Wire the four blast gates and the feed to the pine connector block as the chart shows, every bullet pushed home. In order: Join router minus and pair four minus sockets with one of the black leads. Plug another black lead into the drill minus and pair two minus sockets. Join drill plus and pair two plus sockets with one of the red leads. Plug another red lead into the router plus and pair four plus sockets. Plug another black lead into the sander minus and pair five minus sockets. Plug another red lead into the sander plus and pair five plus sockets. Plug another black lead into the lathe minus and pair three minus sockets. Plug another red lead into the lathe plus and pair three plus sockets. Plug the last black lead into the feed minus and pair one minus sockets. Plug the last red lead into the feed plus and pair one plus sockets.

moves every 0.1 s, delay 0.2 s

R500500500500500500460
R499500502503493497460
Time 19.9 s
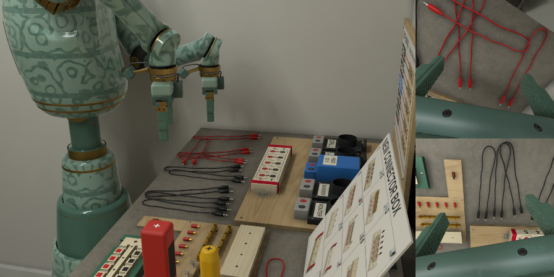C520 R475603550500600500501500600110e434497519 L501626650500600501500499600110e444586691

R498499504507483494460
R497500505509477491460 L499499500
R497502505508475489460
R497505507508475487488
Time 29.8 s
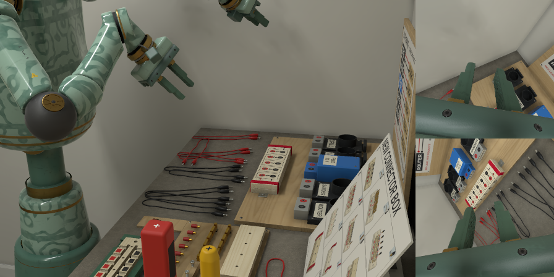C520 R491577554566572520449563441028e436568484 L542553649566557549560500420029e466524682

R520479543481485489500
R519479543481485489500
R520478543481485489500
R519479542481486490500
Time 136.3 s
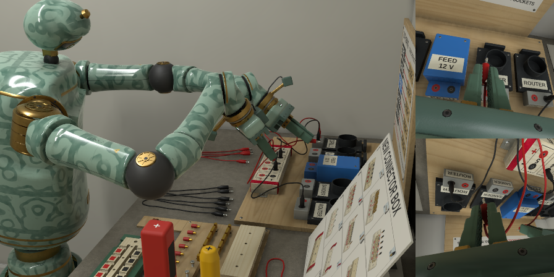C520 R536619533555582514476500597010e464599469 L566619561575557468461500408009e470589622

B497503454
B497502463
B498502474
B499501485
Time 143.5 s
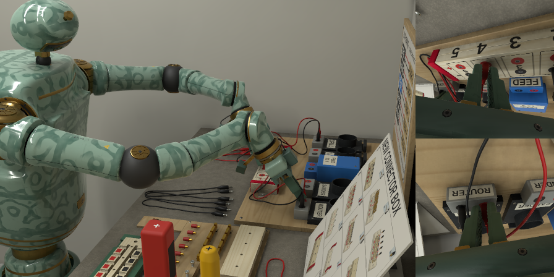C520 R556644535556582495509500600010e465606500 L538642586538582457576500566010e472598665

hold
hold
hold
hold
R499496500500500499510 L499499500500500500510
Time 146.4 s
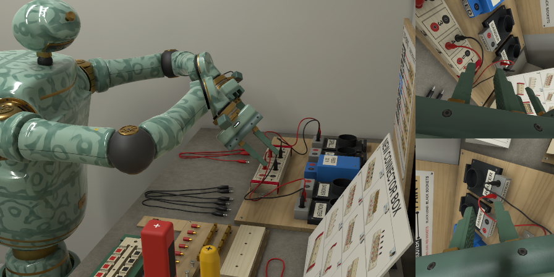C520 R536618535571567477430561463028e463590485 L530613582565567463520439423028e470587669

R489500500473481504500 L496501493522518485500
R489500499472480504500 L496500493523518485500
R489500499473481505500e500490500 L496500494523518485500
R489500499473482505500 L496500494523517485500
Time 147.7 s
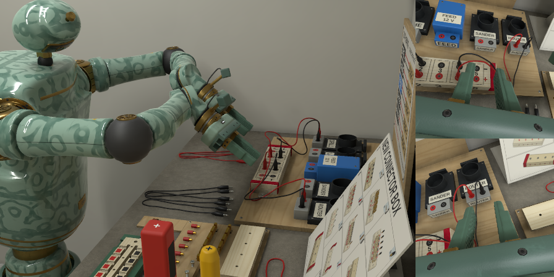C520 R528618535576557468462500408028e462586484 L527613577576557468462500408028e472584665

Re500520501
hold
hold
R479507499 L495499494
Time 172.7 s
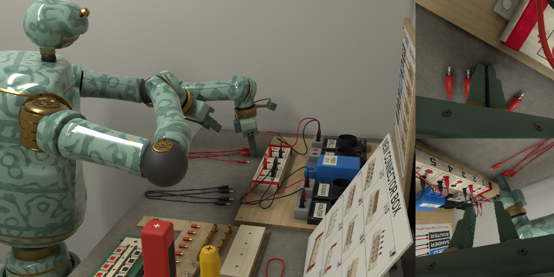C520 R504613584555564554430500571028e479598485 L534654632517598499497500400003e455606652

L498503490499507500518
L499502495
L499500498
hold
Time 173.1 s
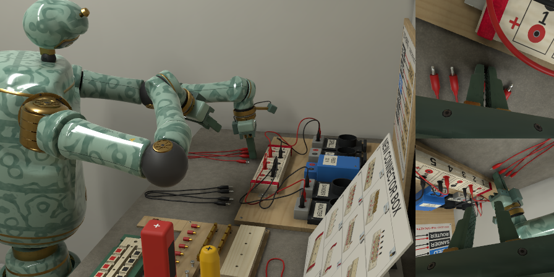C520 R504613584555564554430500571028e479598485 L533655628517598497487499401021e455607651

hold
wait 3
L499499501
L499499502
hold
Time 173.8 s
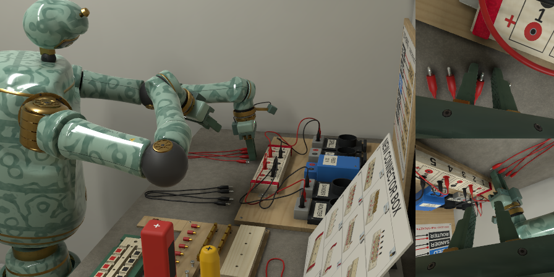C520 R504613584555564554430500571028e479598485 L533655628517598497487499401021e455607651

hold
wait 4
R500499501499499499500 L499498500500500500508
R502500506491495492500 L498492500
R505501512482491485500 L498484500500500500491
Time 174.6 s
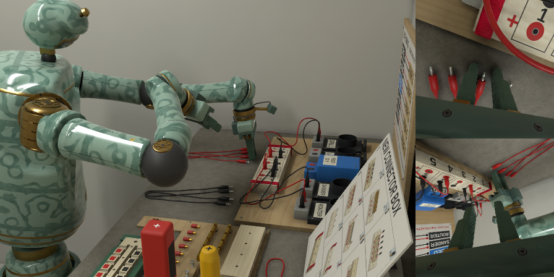C520 R504613584555564554429501571028e479598485 L533654628517599497487499401025e455607651

R506502516477489482500 L497480501
R506502516476489483500 L497479501500500500511
R506501515476489484500 L497478500500500499500
R506501514475488485500 L498477500500500498500e500490509
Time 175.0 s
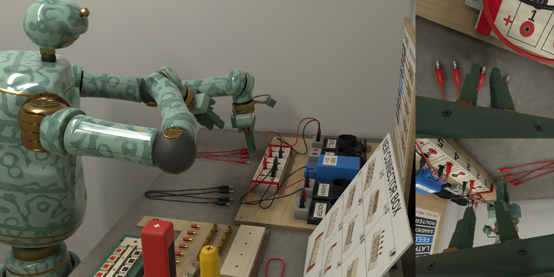C520 R507615591563567540424542550028e484593497 L532646628517598497487499401028e455605653

R506501515475488486500 L499475501500500496500
R506501515474488487500 L500472502499500495500
R506501515474488488500 L502471503499500493500
R506501515474488489500 L504472504499500492500
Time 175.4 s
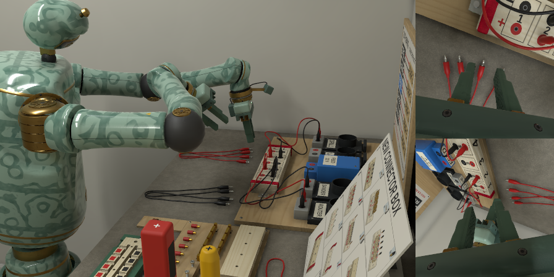C520 R510615597569568525428568514028e488587511 L532635629524597496487499401028e455601658

R506502515473488491500 L506473506499500490500
R506502515473489492500 L509475509499501489500
R505501515472489492500 L513477512499501487500
R505501515472488493500 L515481513498500486500
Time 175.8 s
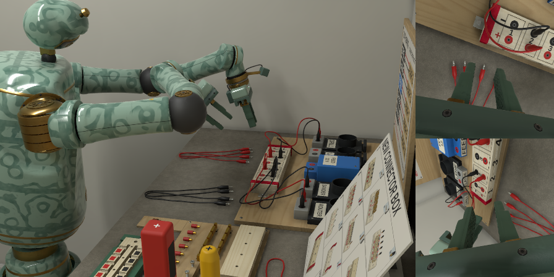C520 R513616602573567512436574478028e488582525 L535625631536593494486499401028e454599663

R506501515472488495500 L518485514498500484500
R506501515472489496500 L520490517498500484500
R506501515472489497500 L521494517498500483500
R505501515471489498500 L521497518498500483500
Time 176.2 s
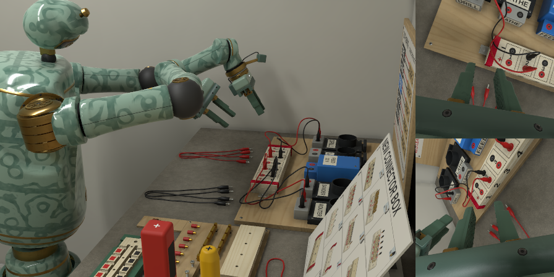C520 R517617610576564495449555434028e486578540 L544618639558581491486499401028e451601668

R506501515471490499500 L521499518499500483500
R506501515471490500500 L521501518499500483500
R506501515471490501500 L519502516499500484500
R505501514473491502500 L515501513499500487500
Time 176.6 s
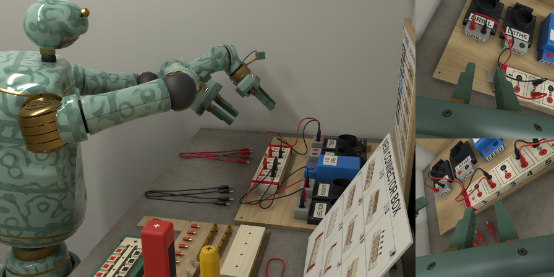C520 R520618615577561481459525412028e481579554 L553618645573567489485499401028e448607672

R502500509483494501500 L508500507499500492500
hold
R500499499500499500500
R500500499
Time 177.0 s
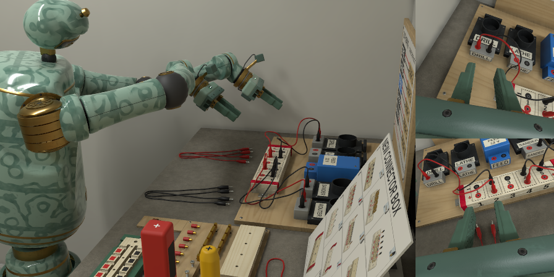C520 R521618619577557472467499406028e476581563 L557618649581558488485499401028e447610674

R500500500500500500500
hold
hold
hold
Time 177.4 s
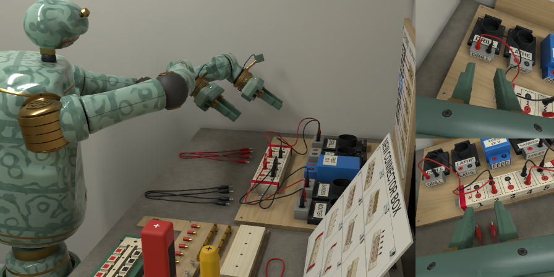C520 R521618619577557473467500406028e476581562 L557618648581557488485499401028e447610674

hold
Le499495504
Le498487509
L499499500e497481513
Le497478513
L499500500e498477511
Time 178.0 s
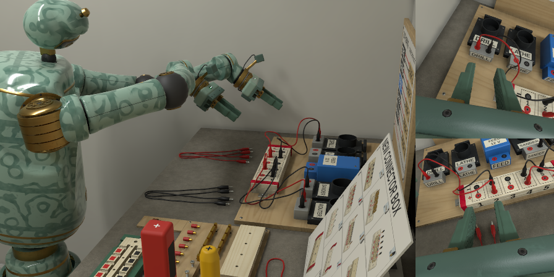C520 R521618619577557473467500406028e476581562 L557618648581557488485499401028e446606677

Le498477509
L499500500e498476507
Le499476505
Le498477504
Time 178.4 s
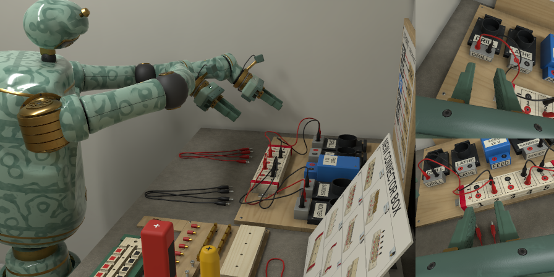C520 R521618619577557473467500406028e476581562 L557619648581557488486500401028e445596681

L499499500
hold
hold
R499520500 L499508500
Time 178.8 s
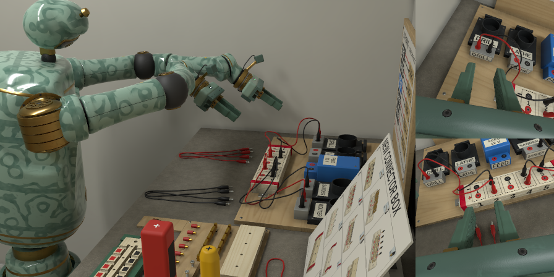C520 R521618619577557473467500406028e476581562 L557618648581557488485499401028e445590682

R499541499 L499517500
R500550500 L500522500
R499548500 L500520499
R498541500 L499518499501501500500
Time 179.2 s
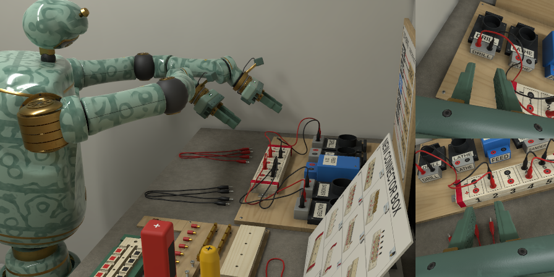C520 R522632619577557472466499406028e476589563 L557625648581557488485499401028e445593682

R498532500 L498515499
R499518500 L499509500
hold
R500499499
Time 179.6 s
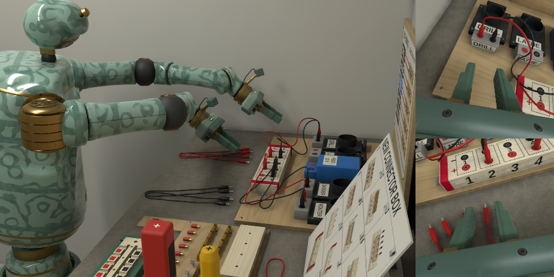C520 R521646619577557472466499406028e475598564 L557631648581557487484500401028e445596681

hold
hold
hold
R504506500500500500492
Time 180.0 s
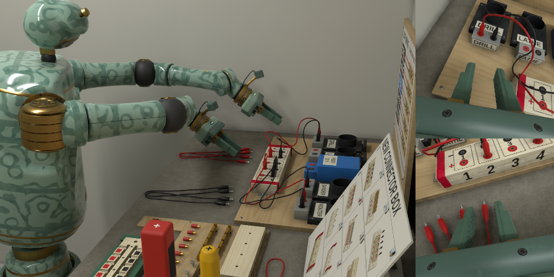C520 R521646619577557472467500406028e475598564 L557631648581557487484500401028e445596681

R509512499
R508514499
R504512499
R500509499
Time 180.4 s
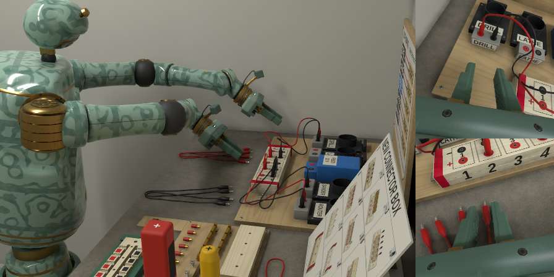C520 R524651619577557472466499406020e474600565 L557631648581557487484500401028e445596681

R499507500
hold
hold
hold
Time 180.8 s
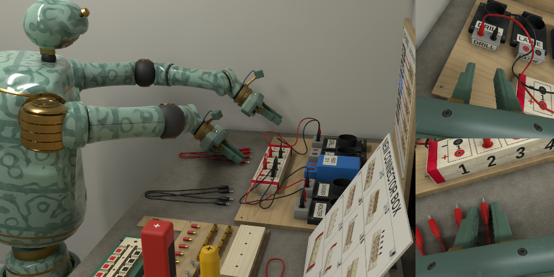C520 R525653619577557472466500406020e474602565 L557631648581557487484500401028e445596681

hold
R500500499500500500480
hold
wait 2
R500497500501501500500
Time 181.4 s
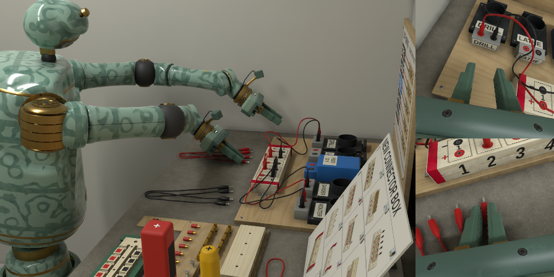C520 R525653619578557472467500406009e474602565 L557631648581557487484500401028e445596681

R500485499504502500500
R499472499509503500500
R498469497518508500500
R497474494525512500500
R497479492528514500500
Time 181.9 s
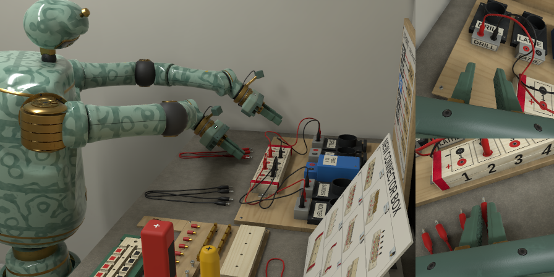C520 R524646618577559475463509407009e477597561 L557631648581557487484500401028e445596681

R496482490530515501500
R495485488530516502500 L498500499
R494488486529516503500 L495501497500499501500
R493491486528516504500 L488503493500497501500
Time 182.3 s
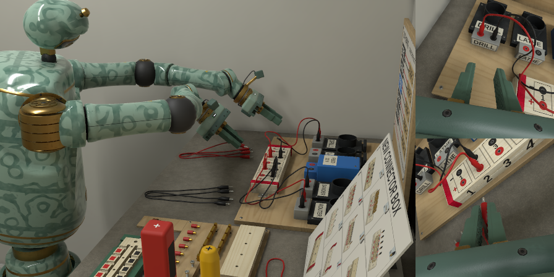C520 R523637615574566486446545429009e483593549 L557631648581557487484500401028e445596681

R493492485528517505500e510496470 L481505488500496500500
R492493484528518507500 L477507486500495500500e492502509
R492494484527518508500 L477506486500495500500
R492495483526518508500 L477505485500495500500
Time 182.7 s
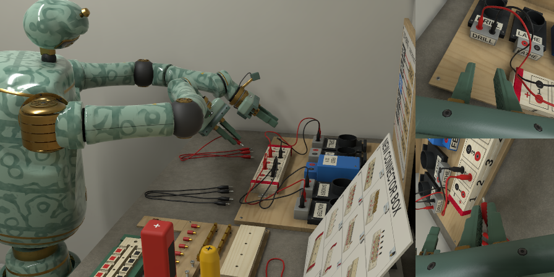C520 R520633609569572499431565468009e487592536 L551633645581558491489500401028e443597685

R492496483525518509500 L477507486500495501500
R492497483525519510500 L478507487500495501500
R492497482525519511500 L478507486500495500500
R492496482524519511500 L478508486500495500500
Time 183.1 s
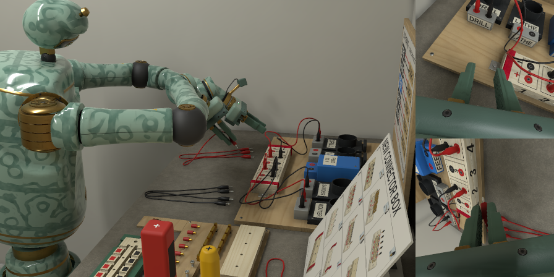C520 R516631602562578511422561513009e488593523 L541636640581558497497500400028e440600687

R492496482523520512500 L477509486500495500500
R492496483522520513500 L478509487500495500500
R491496484522519515500 L480509488500496500500
R492494484521519515500 L483509489501497500500
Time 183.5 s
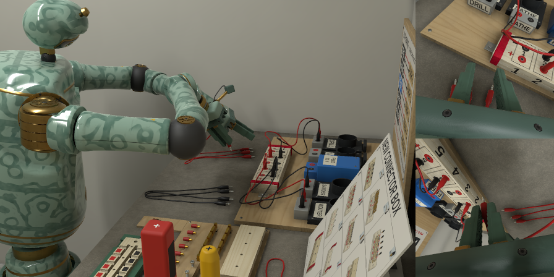C520 R512630595555580522425537555009e487596510 L531639634582557503504500400028e439604687

R493493485519519515500 L487509491501497500500
R495496491512512510500 L493505495
hold
L499500500
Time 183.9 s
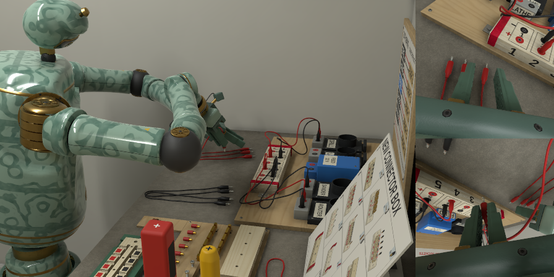C520 R509627588547582533440502580009e484598499 L525643630582557507509500400028e439607686

hold
hold
hold
hold
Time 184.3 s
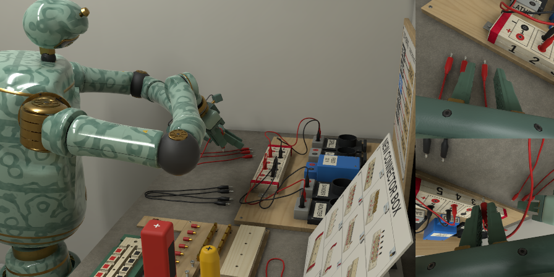C520 R509627588546582534441500580009e484598499 L525643630582557507509500400028e439607686

hold
hold
hold
hold
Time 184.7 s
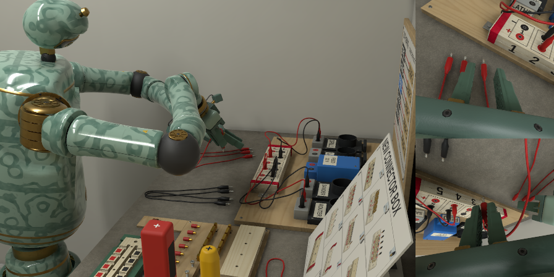C520 R509627588546582534440500580009e484598499 L525643630582557507509500400028e439607686

hold
L505505500500494500492
L510511500500489500500
L512514500500488500500
